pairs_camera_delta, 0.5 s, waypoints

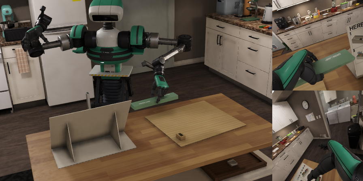R -521 -243 1748, 44 76 -48, -87 24 -42, 96, tips 15 -12 123, 21 106 124, 4 106 125, -13 107 122, -28 104 102. L 106 49 1887, -29 93 21, -43 -32 84, 29, tips 15 -18 124, 15 -78 125, 6 -45 63, -10 -42 56, -22 -41 51. Base. Camera 983, -4 -92 -39

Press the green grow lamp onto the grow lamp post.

R: position x=+0 y=+0 z=+0 rotation rx=+0.0 ry=+0.0 rz=-0.1 index index_x=+0 index_y=+0 index_z=+0 ring ring_x=+0 ring_y=+0 ring_z=+0 | L: position x=-128 y=-40 z=-3 rotation rx=+0.3 ry=+1.3 rz=+0.3 grip=-15 thumb thumb_x=+3 thumb_y=-32 thumb_z=-9 index index_x=+4 index_y=+31 index_z=-9 middle middle_x=+0 middle_y=+0 middle_z=+0 ring ring_x=+0 ring_y=+0 ring_z=+0 little little_x=+1 little_y=+1 little_z=+0 | base forward=+0 left=+0 turn_left=+0.0
